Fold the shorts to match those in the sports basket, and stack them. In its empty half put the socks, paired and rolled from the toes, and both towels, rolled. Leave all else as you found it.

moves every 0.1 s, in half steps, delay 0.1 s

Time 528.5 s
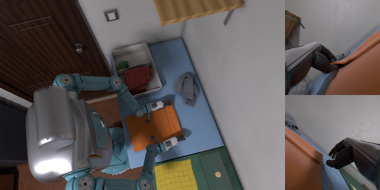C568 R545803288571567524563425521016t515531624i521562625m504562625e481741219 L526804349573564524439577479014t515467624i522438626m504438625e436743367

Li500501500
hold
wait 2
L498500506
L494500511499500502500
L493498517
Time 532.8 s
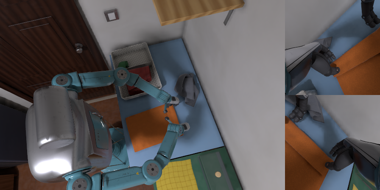C568 R544799303483598494593518532032t515523624i521570625m504570625e494717240 L532799346483598494407482469032t515477624i521429625m504429625e454717365

R504522501 L508522502
R502526501 L506526502
R500528500 L500526500
R500522500 L500522500
R499516502 L500518500
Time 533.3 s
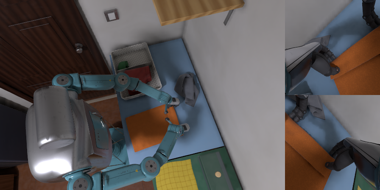C568 R544805303483598495593518531032t515523624i521570625m504570625e492721244 L533805347483598494407482469032t515477624i521429625m504429625e454722357

R500508500
R500504500
hold
hold
hold
R498500499t500505500i500496500m500495500 L498502499t500496500i500505500m500504500
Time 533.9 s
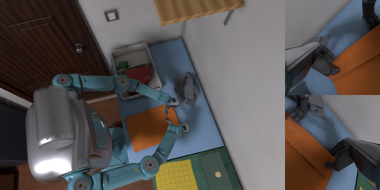C568 R544806303483598495593518531032t515523624i521570625m504570625e491722244 L533806347483598495407483469032t515477624i521430625m504430625e454723356

R496500499 L494502498
R495500496t500505500i500496500m500495500 Lt500496500i500505500m500504500
R494500498t500504500i500496500m500495500 L494502500t500497500i500505500m500504500
R494500498t500504500i500496500m500495500e506492496 L492502498t500497500i500505500m500504500
R494500498i500496500m500495500 L492502498i500505500m500504501e501492511
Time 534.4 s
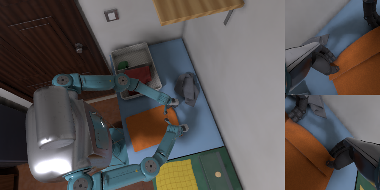C568 R543806302483598495593518531020t515529624i521565625m504564626e492722243 L532806346483598495406483469021t515472624i521436626m504435625e453722358

R494500498t500504500i500496500m500494500 L494502498t500496501i500506500m500504501
R494502498t500504500i500496500m500494500 L494502498t500496500i500506499m500504500
R494502498t500504500i500495500m500494500 L492502498t500495500i500507500m500505500
R494500498t500504500i500495500m500494499 L492502498t500493500i500506500m500505500
R494500498t500505500i500495500m500494499 L494502498i500506500m500505500
